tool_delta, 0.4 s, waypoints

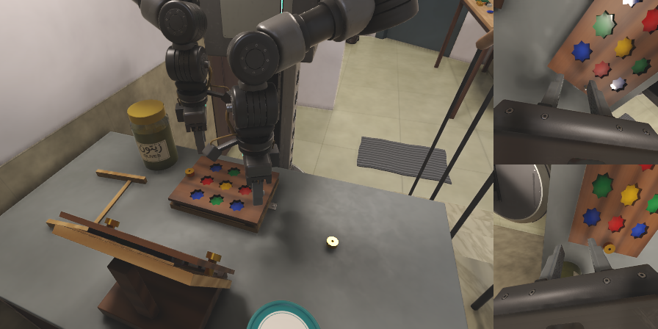R -134 428 594, 0 100 0, 12 0 -99, 42. L 3 443 431, 0 100 0, -10 0 100, 41. Base. Camera 517, -3 65 76, 100 4 0

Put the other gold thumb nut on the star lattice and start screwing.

R470553499500500436500 L414437501500500470500 B500500500
